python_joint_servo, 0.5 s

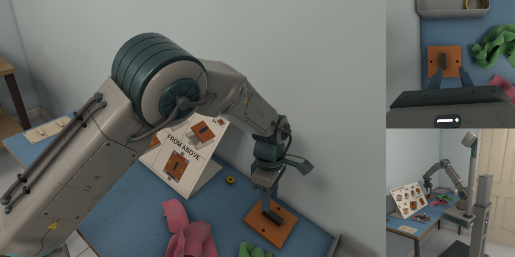R joints -2 38 -3 89 -24 48 -93, 649 -77 105, 11 -33 -94, -95 -31 0, 42. Torso joints 476. Camera 171 -240 673, 52 56 -64, 80 -57 15
arm.servo_j([-0.031, 0.672, -0.053, 1.562, -0.418, 0.839, -1.628])
arm.gripper.move(0.042)
torso.move(0.476)

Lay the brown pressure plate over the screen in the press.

arm.servo_j([-0.012, 0.802, -0.081, 1.445, -0.420, 0.826, -1.581])
